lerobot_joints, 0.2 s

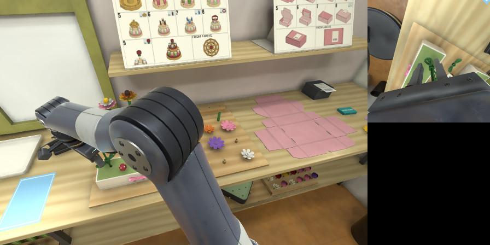R joints -44 34 69 -7 76 91, 441 331 147, 10 -8 -99, 71 71 1, 31. Torso joints 360. Base. Head -14 41. Camera 22 134 634, 73 -18 -66, -24 -97 0
{"j1.pos": -44.0, "j2.pos": 34.0, "j3.pos": 69.0, "j4.pos": -7.3, "j5.pos": 76.3, "j6.pos": 90.6, "grip.pos": 28, "t1.pos": 360.3, "forward.pos": 0.0, "left.pos": 0.0, "turn_left.pos": 0.0, "pan.pos": -14.1, "tilt.pos": 41.2}

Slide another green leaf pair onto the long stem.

{"j1.pos": -44.1, "j2.pos": 32.4, "j3.pos": 64.2, "j4.pos": -6.9, "j5.pos": 82.8, "j6.pos": 90.1, "grip.pos": 28, "t1.pos": 360.2, "forward.pos": -0.1, "left.pos": 0.2, "turn_left.pos": 0.0, "pan.pos": -14.1, "tilt.pos": 41.2}
